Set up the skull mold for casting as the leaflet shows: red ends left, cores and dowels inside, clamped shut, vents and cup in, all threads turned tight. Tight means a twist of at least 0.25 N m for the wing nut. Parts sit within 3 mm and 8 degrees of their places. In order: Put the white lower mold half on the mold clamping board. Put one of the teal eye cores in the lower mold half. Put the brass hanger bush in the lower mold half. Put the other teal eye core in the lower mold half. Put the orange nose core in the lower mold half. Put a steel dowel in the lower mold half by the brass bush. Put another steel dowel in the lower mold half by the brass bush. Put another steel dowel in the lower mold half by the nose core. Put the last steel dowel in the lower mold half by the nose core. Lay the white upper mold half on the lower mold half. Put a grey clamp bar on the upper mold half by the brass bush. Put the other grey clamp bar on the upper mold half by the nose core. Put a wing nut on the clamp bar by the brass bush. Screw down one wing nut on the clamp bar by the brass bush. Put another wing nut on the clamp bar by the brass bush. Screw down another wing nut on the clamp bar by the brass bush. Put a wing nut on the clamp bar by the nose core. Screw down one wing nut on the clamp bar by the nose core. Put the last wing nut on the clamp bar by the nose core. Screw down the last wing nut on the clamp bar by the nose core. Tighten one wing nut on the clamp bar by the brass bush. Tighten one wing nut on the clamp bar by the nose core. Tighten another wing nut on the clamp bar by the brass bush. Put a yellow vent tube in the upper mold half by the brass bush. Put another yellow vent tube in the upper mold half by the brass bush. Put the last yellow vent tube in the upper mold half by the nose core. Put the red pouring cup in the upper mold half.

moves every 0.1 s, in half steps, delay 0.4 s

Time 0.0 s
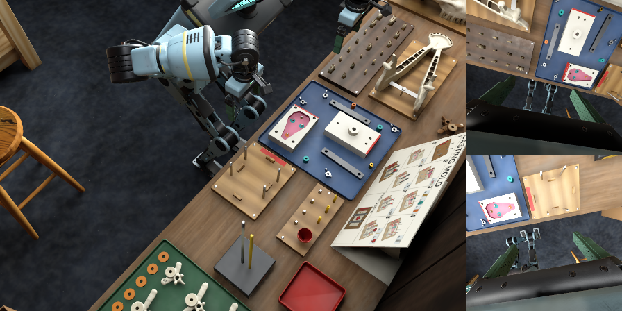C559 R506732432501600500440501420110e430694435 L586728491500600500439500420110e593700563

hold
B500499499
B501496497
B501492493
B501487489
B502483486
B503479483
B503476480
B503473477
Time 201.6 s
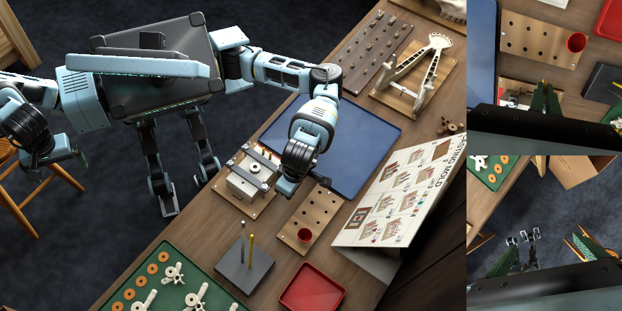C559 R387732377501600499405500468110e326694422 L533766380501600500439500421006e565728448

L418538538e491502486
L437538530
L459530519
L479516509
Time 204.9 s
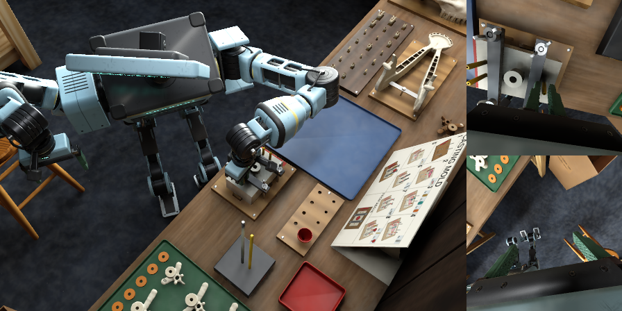C559 R387732376501600499405501468110e326694422 L504776394500600500439500421016e562728444

L503480497
L512470489
L524468478500500500540
L543478460498500500540
L560490446500500500539
L572502435500500500500
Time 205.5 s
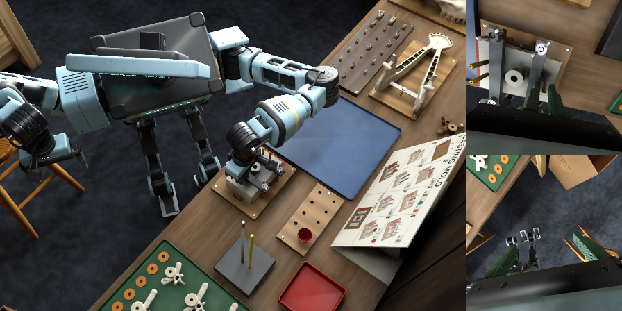C559 R387732377501600499405501468110e326694422 L505772393500600500439500421016e562727444

L577508430e493508487
L579512430e491506486
L579514430
L579518428
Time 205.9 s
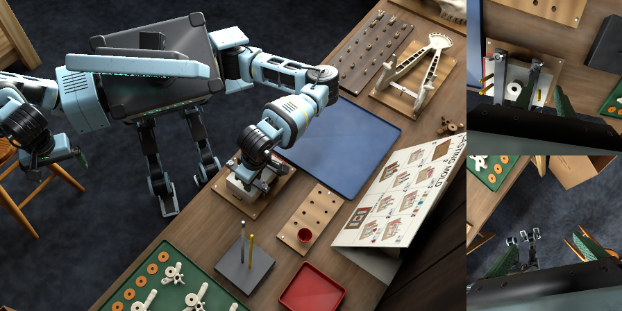C559 R387732377501600499405500468110e326694422 L515769384500600500439500421055e562728443

L577524428
L572526433
L565528441
L548526455
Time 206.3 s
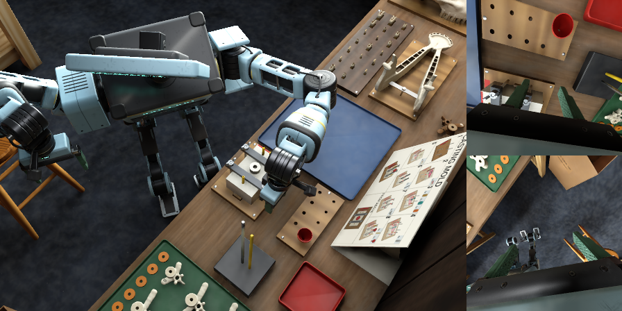C559 R387732377501600499405500468110e326693422 L531771369499600500439500421058e559731438

L529522471
L514512487
hold
hold
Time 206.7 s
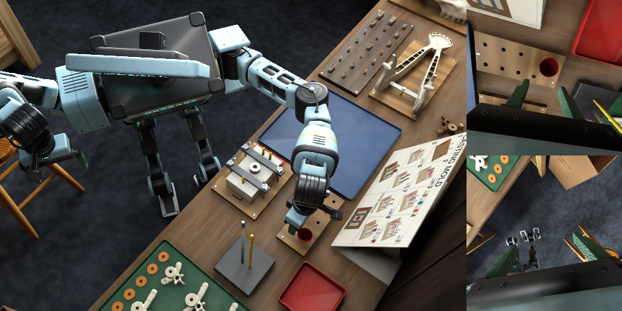C559 R387732376501600499405500468110e326693422 L546777355499600500439500421058e552735430

hold
L500516498
Re500500502 L498534498e502510500
L498540498
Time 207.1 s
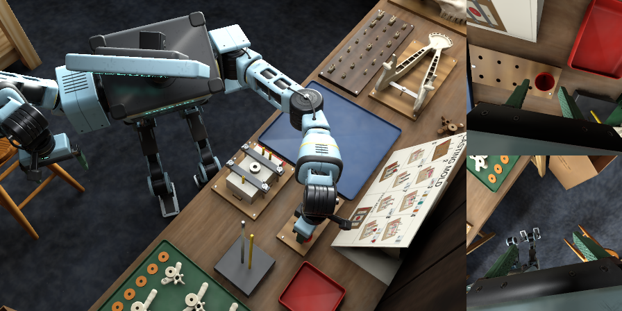C559 R387732377501600499405500468110e326693422 L549779353500600500439500421058e551736429

L500534500
L502520500
hold
hold
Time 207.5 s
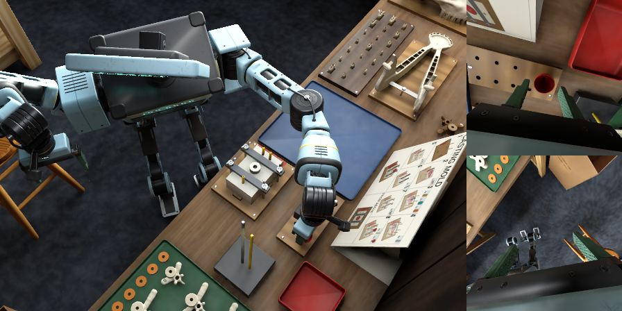C559 R387732376501600499405501468110e326693422 L548785352500600500439500421058e551737429

L498500500500500500460
L498500500500500500460
L500500500500500500460
L502500500500500500490
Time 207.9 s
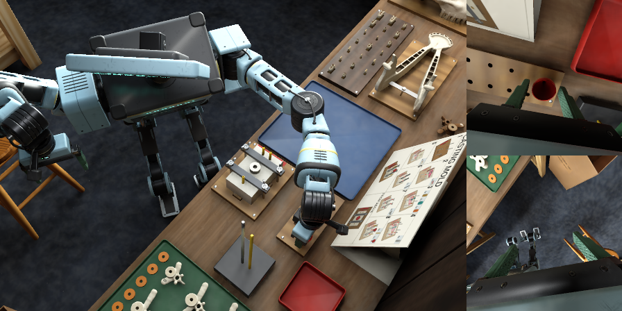C559 R387732376501600499405501468110e327693422 L549787352500600500439500421058e552739429

L500496500500500500490
L500482500500500500490
L497466503500500500490
L487458517
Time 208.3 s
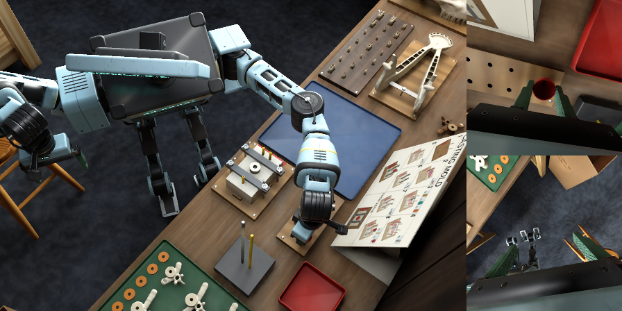C559 R387732376501600499405501468110e327693422 L548787352500600500439500421039e552739429

L477458536
L467450554e535470541
L457444565e534464546
L454440569
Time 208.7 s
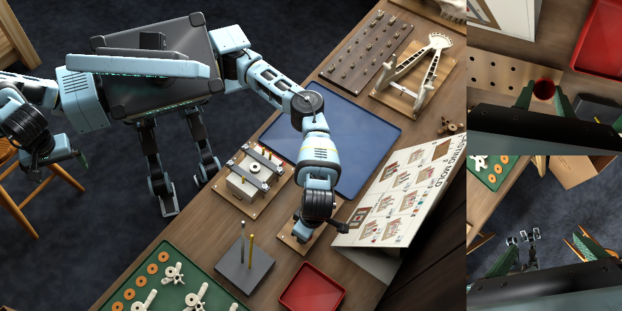C559 R387732376501600499405501468110e327693422 L548782353500600500439500421039e552736430

L454440569
L453440567
L452446570
L450460574e515478534
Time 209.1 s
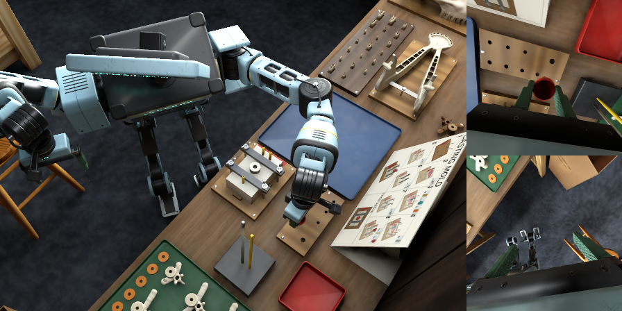C559 R387732377501600499405501468110e326693422 L540771365501600499439500421039e560730440

L447474577e516480535
L446488581e518488537
L446496581e517496531
L450510574e513500524
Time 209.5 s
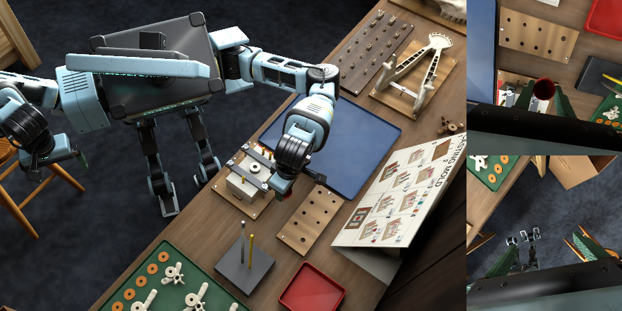C559 R387732376501600499405501468110e326693422 L530759380500600499439500421039e564725448

L458522560e512504520
L472528541e509506512
L483528524
L492518510
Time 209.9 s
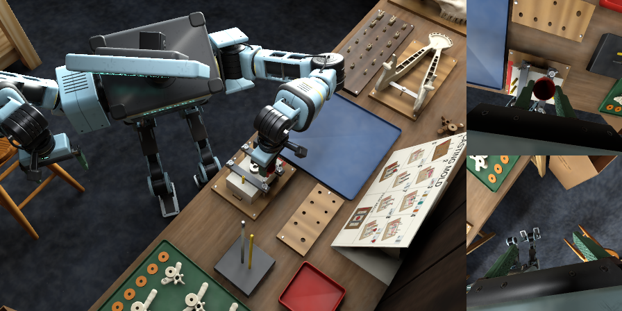C559 R387732377501600499405501468110e326693422 L519757397501600499439500421039e568723455

hold
hold
hold
L500502500
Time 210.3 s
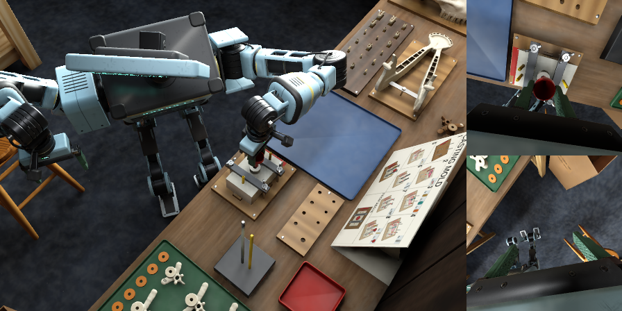C559 R387732376501600499405501468110e326693422 L514763405500600500439500421039e569724457

L498506500
L498508500
L500510500
L500512500
L500512500
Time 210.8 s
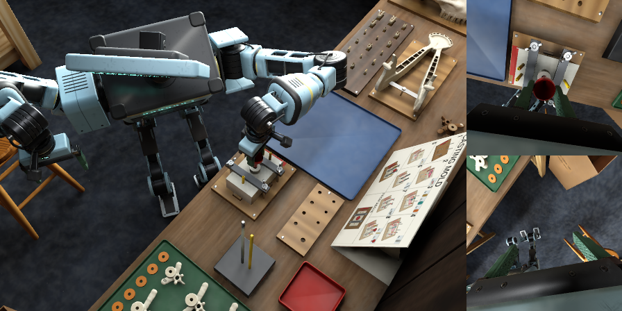C559 R387732376501600499405501468110e326693422 L514764405500600500439500421039e569725457

L500510500
L500510500
L500510500
L500512500
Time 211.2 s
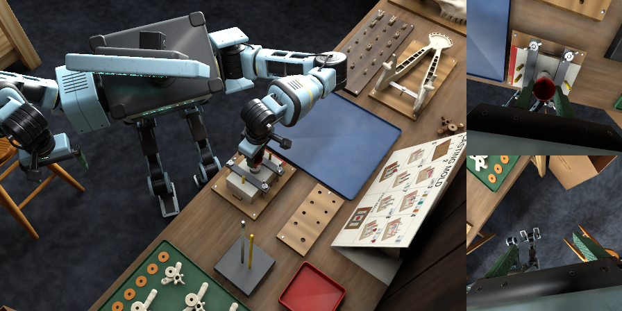C559 R387732376501600499405501468110e326693422 L514766405500600500439500421039e570726456

L500512500
L500510500
L500508500
hold
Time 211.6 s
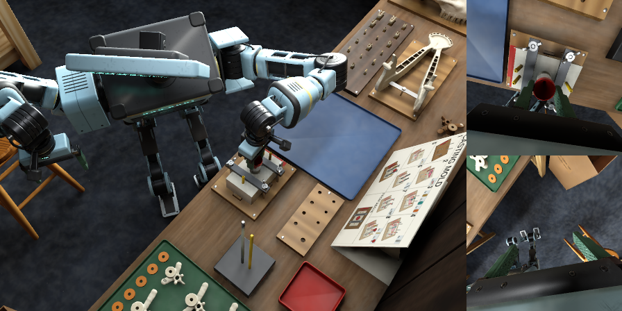C559 R387732376501600499405501468110e326693422 L514769405500600500439500421039e570727456

hold
hold
L500500500
hold
hold
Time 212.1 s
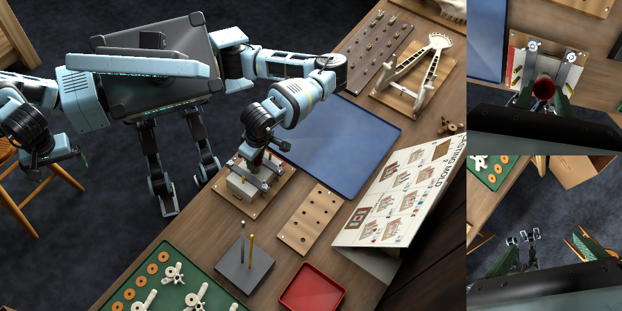C559 R387732376501600499405501468110e326693422 L514769405500600500439500421039e570727456

hold
L500500500500500500511
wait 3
L500496500
L500488500
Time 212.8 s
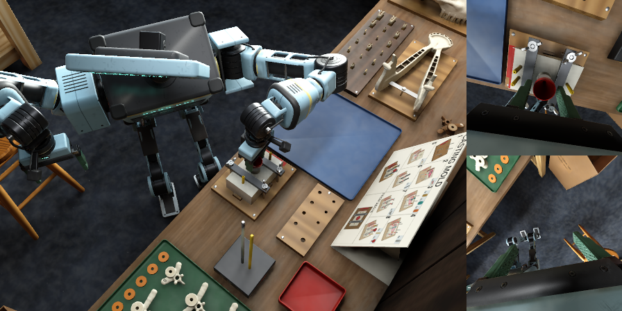C559 R387732376501600499405501468110e326693422 L514769405500600500439500421050e570727456

L500474500
L500452500
L500432500
L500416500
L500416500
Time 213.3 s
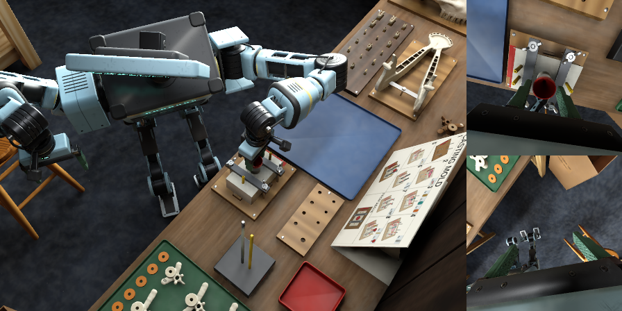C559 R387732376501600499405501468110e326693422 L514767405500600500439500421050e570726456

L500436500e484466499
L500460500
L500482500
hold
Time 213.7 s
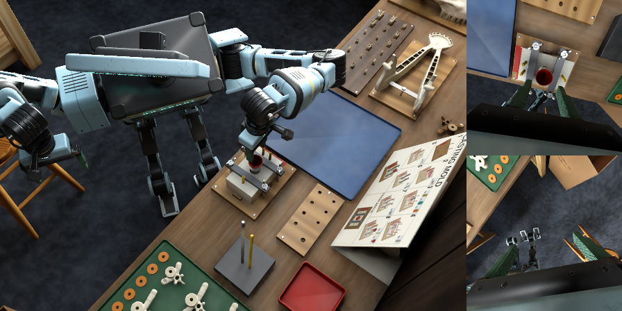C559 R387732376501600499405500468110e326693422 L514748405500600500439500421050e567720456

hold
hold
hold
hold
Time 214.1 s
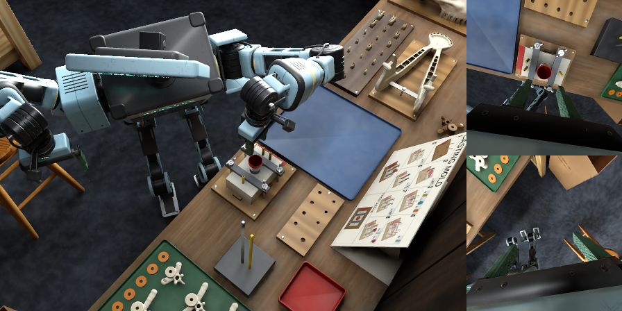C559 R387732376501600499405501468110e327693422 L514745405500600500439500421050e565717456

hold
hold
hold
hold
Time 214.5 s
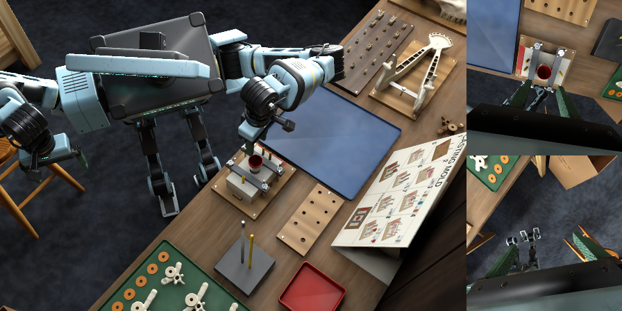C559 R387732376501600499405501468110e327693422 L514745405500600500439500421050e565717456

hold
hold
hold
hold
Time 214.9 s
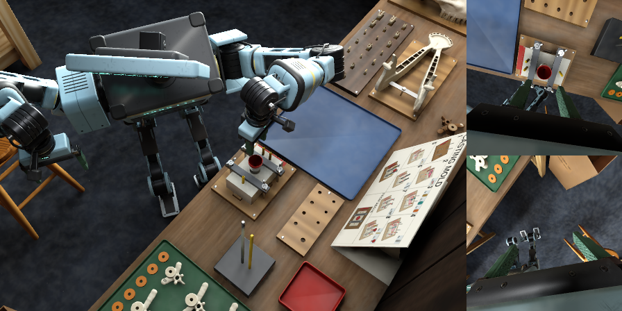C559 R387732376501600499405501468110e327693422 L514745405500600500439500421050e565717456

done
